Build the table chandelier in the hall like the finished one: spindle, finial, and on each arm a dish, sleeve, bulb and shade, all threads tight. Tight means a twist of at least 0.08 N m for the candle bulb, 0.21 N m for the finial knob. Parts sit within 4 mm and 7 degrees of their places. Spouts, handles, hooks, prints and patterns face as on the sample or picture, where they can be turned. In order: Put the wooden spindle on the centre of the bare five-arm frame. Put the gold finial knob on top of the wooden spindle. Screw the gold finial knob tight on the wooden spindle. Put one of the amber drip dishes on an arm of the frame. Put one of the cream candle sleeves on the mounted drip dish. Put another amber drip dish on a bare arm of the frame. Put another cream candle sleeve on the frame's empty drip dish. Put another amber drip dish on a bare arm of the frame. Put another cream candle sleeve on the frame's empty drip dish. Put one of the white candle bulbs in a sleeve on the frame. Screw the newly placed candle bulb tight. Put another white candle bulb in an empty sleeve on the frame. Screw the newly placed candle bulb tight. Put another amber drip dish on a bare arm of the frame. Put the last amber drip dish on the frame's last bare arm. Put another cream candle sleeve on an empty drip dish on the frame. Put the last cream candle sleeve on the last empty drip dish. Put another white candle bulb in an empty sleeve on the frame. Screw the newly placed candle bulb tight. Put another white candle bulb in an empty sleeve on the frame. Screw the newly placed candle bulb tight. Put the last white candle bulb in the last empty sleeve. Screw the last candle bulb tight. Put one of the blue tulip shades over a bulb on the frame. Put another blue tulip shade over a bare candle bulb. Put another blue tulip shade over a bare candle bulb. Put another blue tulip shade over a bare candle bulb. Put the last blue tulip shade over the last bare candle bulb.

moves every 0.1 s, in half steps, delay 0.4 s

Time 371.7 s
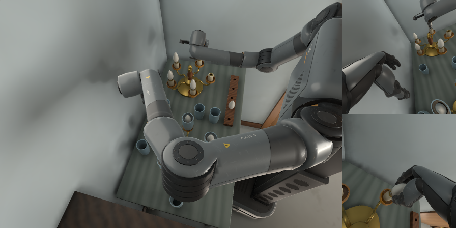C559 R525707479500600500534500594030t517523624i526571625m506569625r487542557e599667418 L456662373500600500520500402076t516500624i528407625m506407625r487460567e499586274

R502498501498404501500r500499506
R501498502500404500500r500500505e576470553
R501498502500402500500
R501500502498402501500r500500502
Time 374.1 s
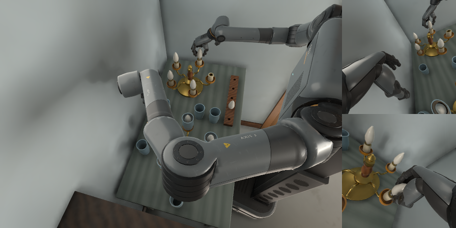C559 R525707479500600499414501551027t516525623i526569624m506568624r487540563e631657439 L456661373500600500520500402076t516500624i528407625m506407625r487460567e499586274

R499498498502602499500
R498498499502602499500r500501498
R498498499502598499500
R499498498501584498500
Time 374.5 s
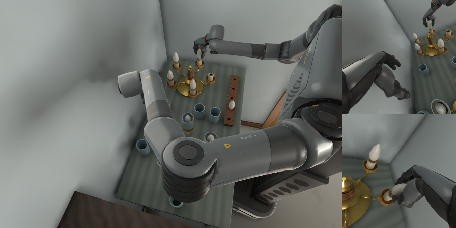C559 R525707479499600499472500596026t516525623i525569625m506567624r487540559e619667426 L456662373500600500520500402076t516500624i528407625m506407625r487460567e499586274

R499498498499564498500r500501498
R499498498500536500500
hold
hold
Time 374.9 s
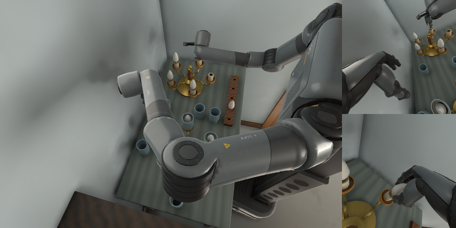C559 R525707479500600500533500594026t516525623i525568625m506567624r487541558e599667418 L456662373500600500520500402076t516500624i528407625m506407625r487460567e499586274

Rt502509498i500494498m500498499r500501500
hold
hold
Rm500497499
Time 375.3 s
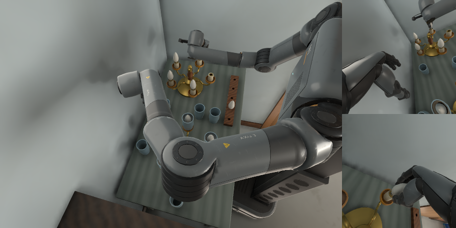C559 R525707479500600500548500588027t516525623i526569625m506568624r486543556e594666417 L456662373500600500520500402076t516500624i528407625m506407625r487460567e499586274

R500496500
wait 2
R499496498500498500500t501504499i500497499m500498499
R499496498500494500500t501500500i500500501m500499500
R500496500500490500500t500499500i500501500m500501500
R502496499500484500500t500498500i500501500m500502500
R499498498500466500500t500498500i500502500m500503500e539508512
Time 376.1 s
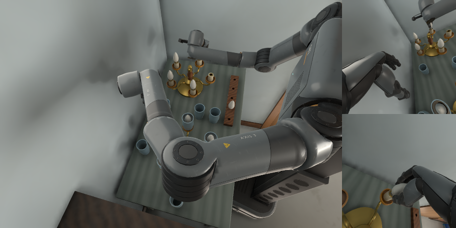C559 R525707479500600500546500589028t517525623i526570625m506568624r486543556e594666417 L456662373500600500520500402076t516500624i528407625m506407625r487460567e499586274

R500500500500444500500t500498500i500503500m500503500
R502502501500422500500t500495500i501505500m500506500r500499504
R502500501500406500500t500495500r500497506
R502500501498398499500r500498507
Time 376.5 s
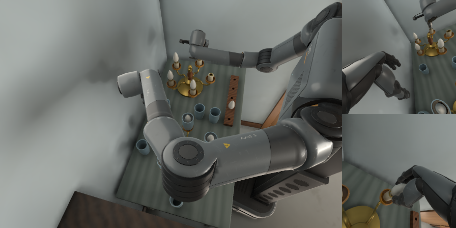C559 R524706479500600500527500596033t517522623i526572625m506571624r486543556e599667419 L456662373500600500520500402076t516500624i528407625m506407625r487460567e499586274

R502500501498396499500r500499505e589478547
R501500502498396501500r500500504
R500500500499396502500
R501500502499396502500
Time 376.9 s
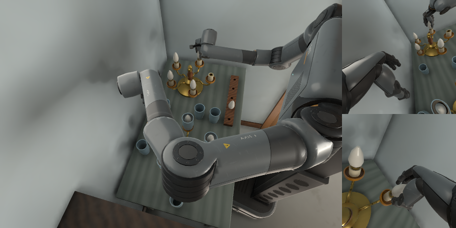C559 R525707479501600500458501591043t517518623i526577625m506577624r487540563e617668424 L456661373500600500520500402076t516500624i528407625m506407625r487460567e499586274

R501498502498400501500r500500501
R501496502498416501500
R499496502498436501500
R499498502498464501500
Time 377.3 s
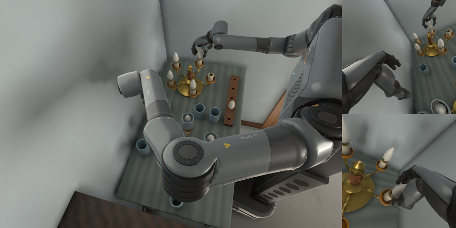C559 R525707479501600501406500534043t517517623i526577625m506577624r487540566e630658438 L456661373500600500520500402076t516500624i528407625m506407625r487460567e499586274

hold
R502498499498498501500
hold
R500500500
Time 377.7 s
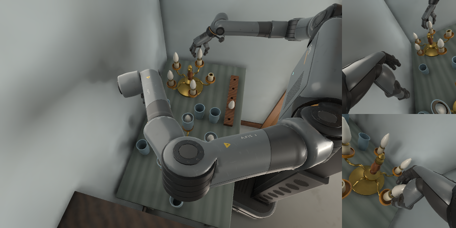C559 R524707479500600500400500494043t517517623i526577625m506577624r487540567e629649447 L456662373500600500520500402076t516500624i528407625m506407625r487460567e499586274

R500502500500502500500t500502500i500496499m500498500
R500500500500504500500t500508500i499491499m500492500
R500500500500506500500t500511500i499488500m500488500
R500500500500508500500t500511500i499491500m500489500
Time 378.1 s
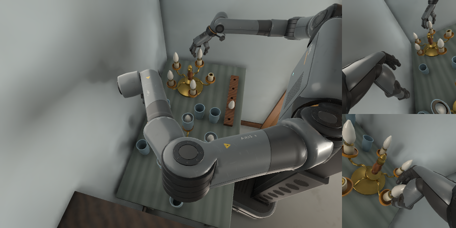C559 R525706479500600500400500494043t517517623i526577625m506577624r487540567e629649447 L456661373500600500520500402076t516500624i528407625m506407625r487460567e499586274

R500500500500512500500t500501500i500501500m500501500
R500500500500528500500t501507498i500500499m500501498r500500497
R502502499500548500500t502512496i500497498m500498497
R500500500500570500500r500500497
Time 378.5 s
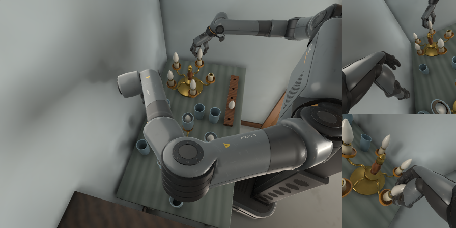C559 R524706479500600500400500498028t516523624i525568625m506567625r487540567e630649446 L456662373500600500520500402076t516500624i528407625m506407625r487460567e499586274

R498498499502586499500t502513497i499491498m500493498r500500497
R498498499502594501500m500493499r500500497
R498498499502596501500t501512498r500500497
R500498500502594499500i499492499m500495499r500500497
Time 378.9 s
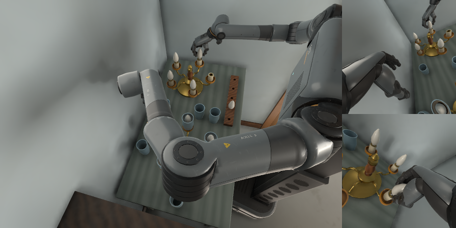C559 R525707479500600499405501532027t517525623i526570624m506569623r487540564e631655441 L456661373500600500520500402076t516500624i528407625m506407625r487460567e499586274

R500500500502594499500
R499500498502596499500t502513497r500501498
R499500498502596499500
R500500500500594500500
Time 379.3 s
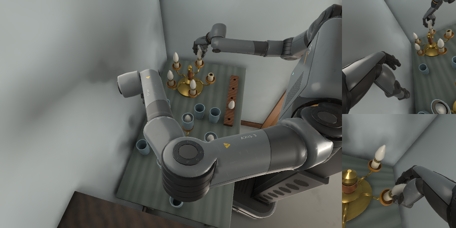C559 R525707479500600499457500590027t516525623i525568625m506568624r487540559e622666428 L456662373500600500520500402076t516500624i528407625m506407625r487460567e499586274

R499500498500590500500r500501499
R499500498499578498500
R499500498499560498500
R501498498499534498500
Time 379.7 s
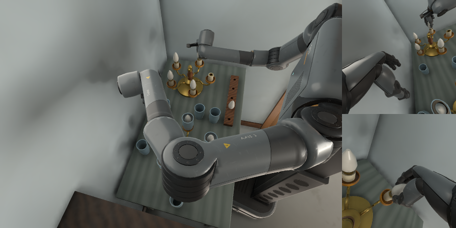C559 R525707479499600500527501596027t517525623i525569625m506568624r487541558e604668420 L456662373500600500520500402076t516500624i528407625m506407625r487460567e499586274

hold
hold
R501498498500496500500t501510498i500494498m500496499
R501500498500494500500t500503500i500498500m500499500
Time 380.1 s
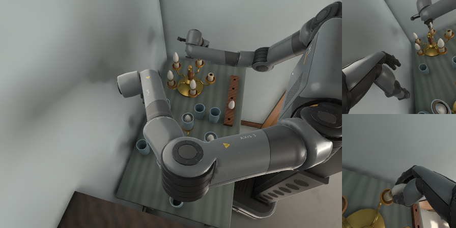C559 R525707479500600500560500580027t517525623i525569625m506568624r487542557e590664417 L456662373500600500520500402076t516500624i528407625m506407625r487460567e499586274

R501500498500490500500t500499500i500501500m500501500
R501498498500482500500t500499500i500501500m500501500e521506508
R500500500500464500500t500498500i500501500m500502500
R501500502500442500500t500497500i500501500m500502500
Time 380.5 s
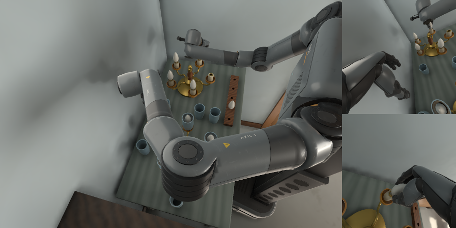C559 R525707479500600500558500581028t517525623i526569625m506568624r487542557e590664417 L456662373500600500520500402076t516500624i528407625m506407625r487460567e499586274

R501500502500418500500t500494500i501506500m500506500r500499501
R502500501500400500500m500506500r500499505e603514526
R502498501500392500500r500499505
R502498499498390501500i500501500r500499506
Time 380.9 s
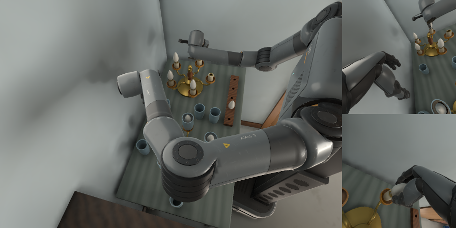C559 R524707479500600500527500596033t517522623i526572625m506571625r487542557e598667419 L456662373500600500520500402076t516500624i528407625m506407625r487460567e499586274

R500500500498390501500r500499505e587470554
R501500502498390501500
R499498502498390501500r500500502
R499496502498394501500
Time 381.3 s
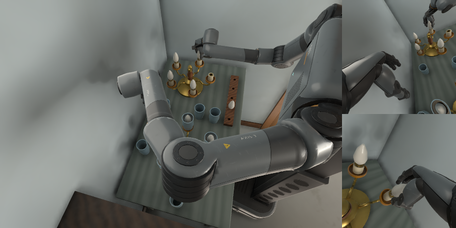C559 R525707479501600500448500585043t517518623i526577625m506576625r487540564e620667426 L456661373500600500520500402076t516500624i528407625m506407625r487460567e499586274

R499496504499410502500
R499496504499430502500
R499496502498460501500
hold
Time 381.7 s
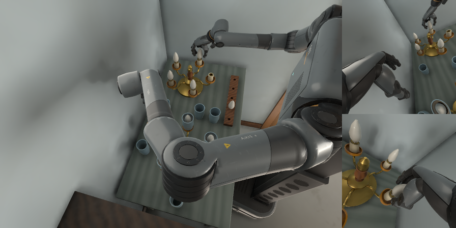C559 R525707479501600501402501521043t517517623i526577625m506577625r487540566e631655441 L456661373500600500520500402076t516500624i528407625m506407625r487460567e499586274

hold
hold
hold
hold
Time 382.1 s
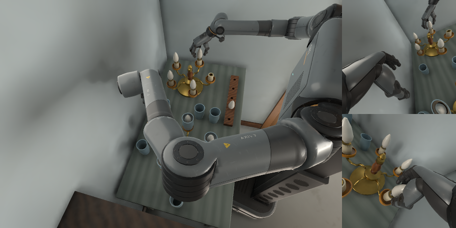C559 R524707479500600500400500496043t517517623i526577625m506577625r487540567e630648447 L456662373500600500520500402076t516500624i528407625m506407625r487460567e499586274

R501502502
hold
R500502500
hold
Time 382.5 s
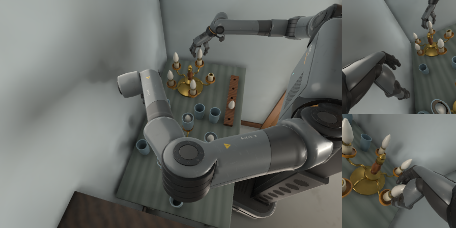C559 R524707479500600500400500497043t517517623i526577625m506577625r487540567e630648447 L456661373500600500520500402076t516500624i528407625m506407625r487460567e499586274

hold
hold
R500500500500502500500t500505500i499493499m500494500
R500498500500506500500t500511500i499488499m500489500
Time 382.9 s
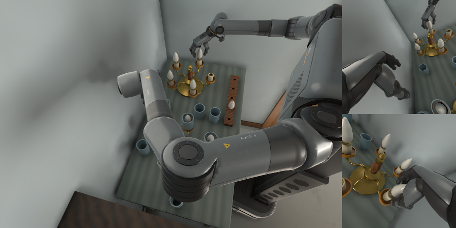C559 R524707479500600500400500497043t517517623i526577625m506577625r487540567e629649447 L456662373500600500520500402076t516500624i528407625m506407625r487460567e499586274

R502498499500508500500t500511500i499488500m500488500
R502500499500512500500t500501500i500500499m500500499
R500500500500530500500t501505499i500499499m500501499r500500498
R500502500500552500500t501511497i500496498m500498498r500500497
R499502498501572502500t501512497m500496498r500500497
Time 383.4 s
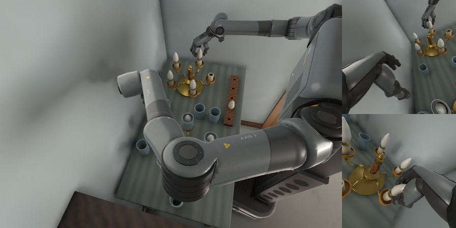C559 R525707479500600500400500500028t517524624i525569625m506567625r487540567e630649447 L456662373500600500520500402076t516500624i528407625m506407625r487460567e499586274

R499500498502590501500t501513497i499492499m500494499r500500497
R500500500502598499500m500494499r500500497
R498500501502600499500i499491498r500500497
R498500501502600499500r500500497
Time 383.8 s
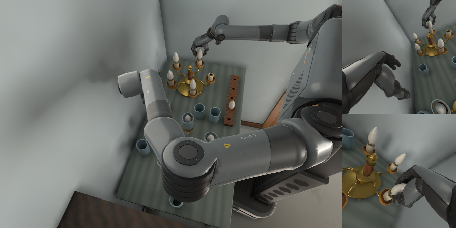C559 R525707480500600499407500536027t517525623i526569624m506568624r487540564e632655441 L456661373500600500520500402076t516500624i528407625m506407625r487460567e499586274

R500500500502600499500t502513497
R500500500500598500500i499493499r500501497
R499500498500596500500
R499500498502584499500
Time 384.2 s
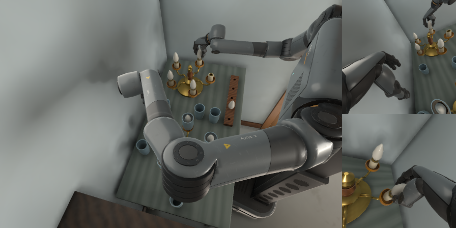C559 R525707480500600500465500594026t516525623i525568624m506567624r487540560e621666428 L456662373500600500520500402076t516500624i528407625m506407625r487460567e499586274

R498500499501564498500t502514497r500501499
R499500498499536498500
hold
R500500500
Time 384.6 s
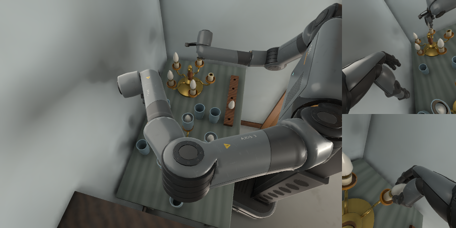C559 R525707479499600500524500597026t517525623i525568625m506567624r487541557e602668420 L456662373500600500520500402076t516500624i528407625m506407625r487460567e499586274

hold
Rt502510498i500494499m500497499r500501500
R500500500500498500500t500503500i500498500m500499500r500501500
R500500500500494500500t500499500i500501500m500501500r500499500
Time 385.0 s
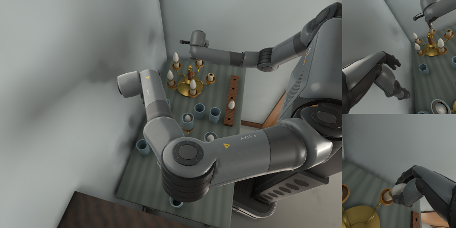C559 R525707479500600500539500592026t517525623i525569625m506567624r487542557e597667419 L456661373500600500520500402076t516500624i528407625m506407625r487460567e499586274

R500500500500490500500t500499500i500501500m500501500r500499500
R500500500500484500500t500498500i500502500m500502500
R500500500500468500500t500498500i500502500m500502500
R501500502500448500500t500495500i501505500m500506500r500500502e557506517
R502500501500426500500t500495500i501506500m500508500r500499505
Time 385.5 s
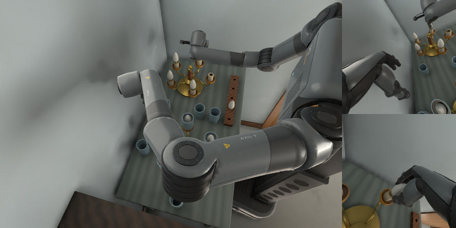C559 R525707479500600500535500594030t517523624i526570625m506568624r487542557e598667419 L456662373500600500520500402076t516500624i528407625m506407625r487460567e499586274

R502500501500410500500i500504500m500506500r500498506
R502500501500404500500m500502500r500499506
R500498500498404501500r500500505e578476546
R500498500498402501500
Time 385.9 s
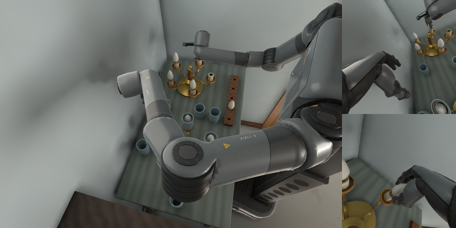C559 R525707479500600500498500600039t517519624i526575625m506574625r487541559e609668422 L456662373500600500520500402076t516500624i528407625m506407625r487460567e499586274

R500500500498402501500r500500502
R499498502498404501500
R501498502498406501500
R501498502498420501500
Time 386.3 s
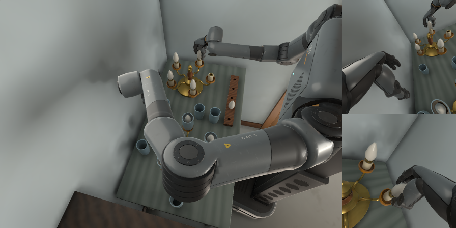C559 R525707479500600500439500579043t516517624i526577625m506576625r487540565e626663432 L456661373500600500520500402076t516500624i528407625m506407625r487460567e499586274

R499496502499438502500
R498496501499466502500
hold
hold
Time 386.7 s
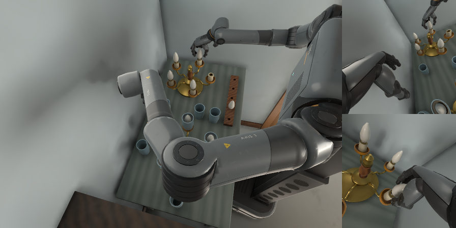C559 R525708479501600500402501519043t516517624i526577625m506576625r487540566e631651445 L456661373500600500520500402076t516500624i528407625m506407625r487460567e499586274

R500498500500500500500
hold
Rt500503500i500495500m500497500
R501500502500504500500t500509500i499490500m500492500
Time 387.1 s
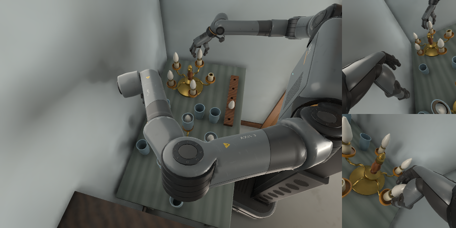C559 R524707479500600500400500498043t516517624i526577625m506576625r487540566e630648447 L456662373500600500520500402076t516500624i528407625m506407625r487460567e499586274

R500500500500508500500t500512500i499488499m500488500
R502500499500508500500t500510500i499493499m500493500
R500500500500510500500t501499500i500498500m500495500
R500500500500530500500t501504499i500495499m500498499
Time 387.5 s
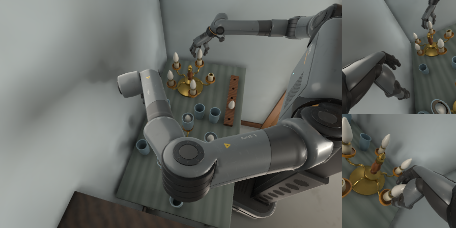C559 R524707480500600500400500499035t516521624i526572625m506573625r487540566e630648447 L456662373500600500520500402076t516500624i528407625m506407625r487460567e499586274

R502502499500552500500t502510497i499493498m500496498r500500498
R502502499500574500500t502517496i499491498m500495498r500500497
R501500498500590500500i499491498m500494498r500500497
R499500498502598499500r500500497
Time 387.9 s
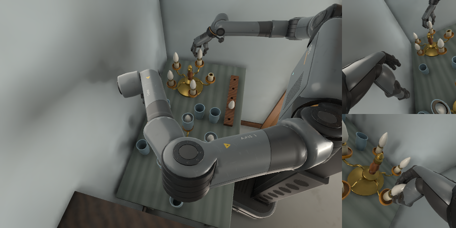C559 R524707480500600500401500511028t516523624i525568625m506566625r487540566e631650446 L456662373500600500520500402076t516500624i528407625m506407625r487460567e499586274

R499500498502598499500i499490497r500500497
R499500498502598499500r500500497
R499500498502600499500
R499500498502600499500r500500497
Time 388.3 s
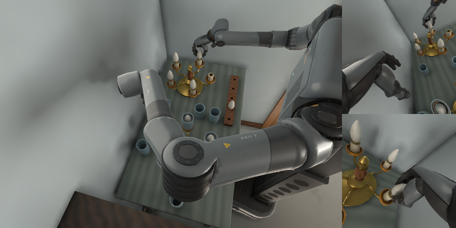C559 R525707480500600499421500561026t516525624i525568625m506566625r487540563e628662434 L456661373500600500520500402076t516500624i528407625m506407625r487460567e499586274

R499500498500596500500
R499500498500582500500
R499500498501562498500r500501499
R499498498501534498500
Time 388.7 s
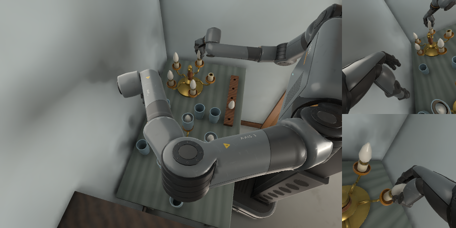C559 R525708480500600500484500599026t516525624i525568625m506566625r487540560e611668423 L456662373500600500520500402076t516500624i528407625m506407625r487460567e499586274

R500498500500512500500
Rr500501499
hold
hold
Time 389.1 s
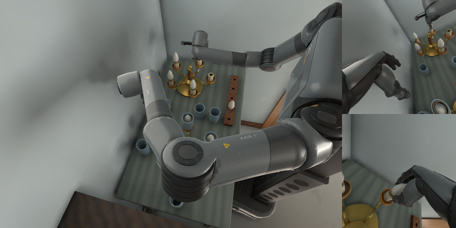C559 R525708479500600500538500592026t516525624i525568625m506566625r487541558e597666419 L456662373500600500520500402076t516500624i528407625m506407625r487460567e499586274

hold
hold
R499496498
hold
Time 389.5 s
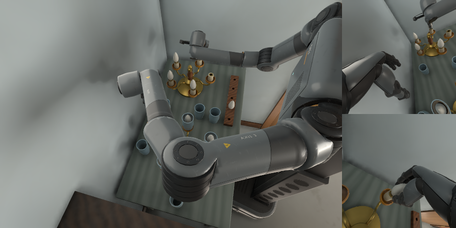C559 R525708479500600500540500591026t516525624i525568625m506566625r487542557e597666419 L456662373500600500520500402076t516500624i528407625m506407625r487460567e499586274

hold
R499498498500498500500t501507499i500495499m500497499e504498507
R499498498500494500500t501500500i500500501m500499500
R500498500500490500500t500499500i500501500m500501500
R500498500500484500500t500498500i500501500m500501500
R500498500500468500500i500502499m500502499
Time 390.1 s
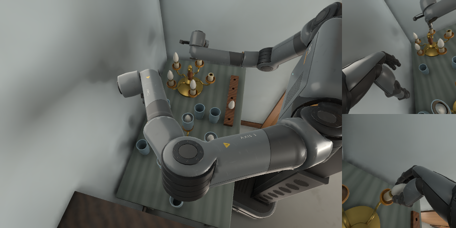C559 R525708479500600500540500592026t516525624i525568625m506566625r487542557e597666419 L456662373500600500520500402076t516500624i528407625m506407625r487460567e499586274

R500498500500448500500t500498500i500502500m500503500
R502500499500426500500t500493500i501507500m500509500r500499504
R502500501500410500500t500494500i501506500m500509500r500498506e588498531
R502500501500404500500t500497500m500505500r500498506
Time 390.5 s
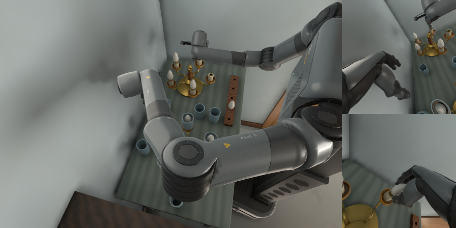C559 R525707479500600500526500597031t516522624i526571625m506569625r487542557e602667421 L456662373500600500520500402076t516500624i528407625m506407625r487460567e499586274

R502500501498404501500i500501500r500499505
R501500502498404501500m500499500r500500504
R498500501498404501500
R500500500498404501500
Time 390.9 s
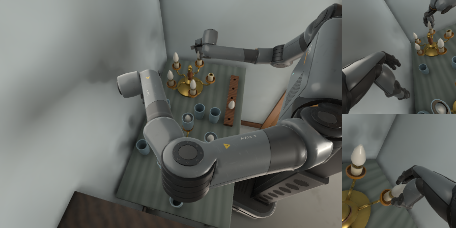C559 R525707479500600500454500589044t516517624i526577625m506578625r487540563e619667427 L456661373500600500520500402076t516500624i528407625m506407625r487460567e499586274

R501498502498406501500r500500501
R501498504498420501500
R501498504498440501500
R499498502498466501500
